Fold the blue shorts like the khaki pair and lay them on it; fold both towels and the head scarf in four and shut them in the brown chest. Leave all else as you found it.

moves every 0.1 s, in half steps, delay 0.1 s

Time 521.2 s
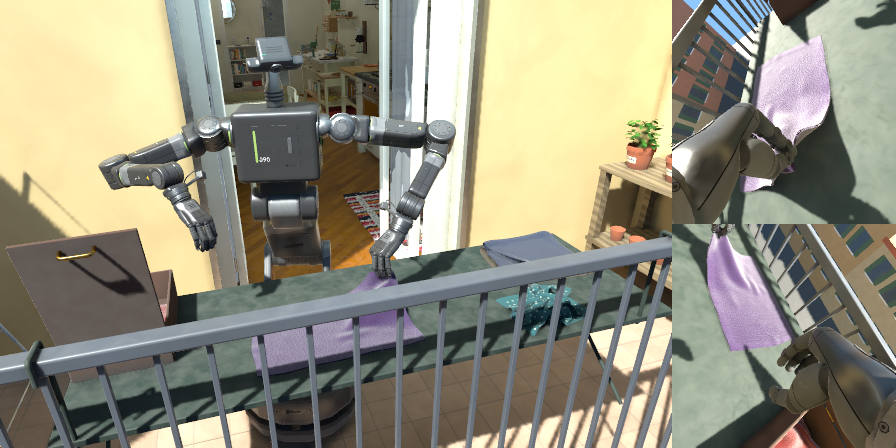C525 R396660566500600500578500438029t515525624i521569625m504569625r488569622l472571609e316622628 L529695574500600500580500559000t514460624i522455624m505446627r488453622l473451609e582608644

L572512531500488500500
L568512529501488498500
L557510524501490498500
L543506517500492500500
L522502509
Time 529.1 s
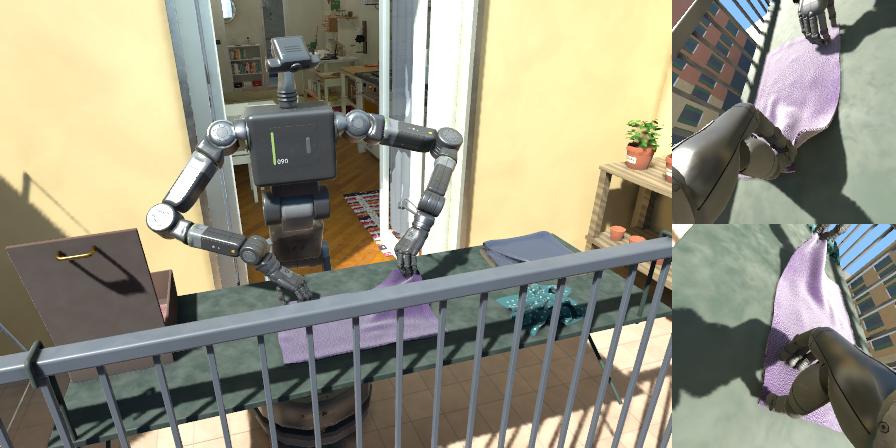C525 R456719572500600499599500489049t515514624i521579625m504579625r488579622l472581609e359654594 L545698580500600500574500567000t513460624i522456624m505445628r488453622l473451609e592622661

hold
Rt500506500i500495500m500496500r500495500l500496500
R497506501502500501500t500505500m500495500
Rt500505500m500495500r500495500l500496500
Rt500505500i500496500m500495500r500495500l501495500
R496504500i500496500m500495500r500495500
Rt500504500i500496500m500495500r500495500l500495500
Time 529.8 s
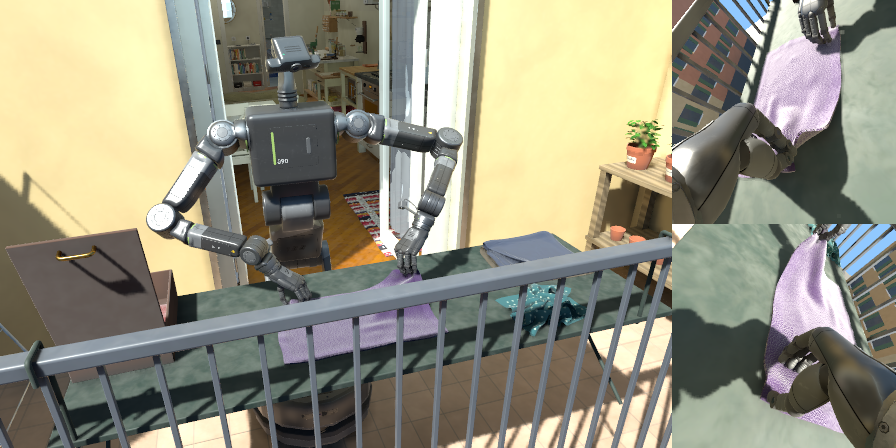C525 R456719572500600500599500489039t514520625i521573625m504573625r488572622l472575609e359654594 L545698580500600500574500567000t513460624i522456624m505445628r488453622l473451609e592622661

Rt501505500i500496500m500495500r500495500l500496500
Ri500496500m500495500r500495500l500496500
Rt500505500i501496500m500495500r500495500l500495500
R497506501t500505500i501496500m500495500r500495500l500495500
Rt500505500i500496500m500495500r500495500l500495500
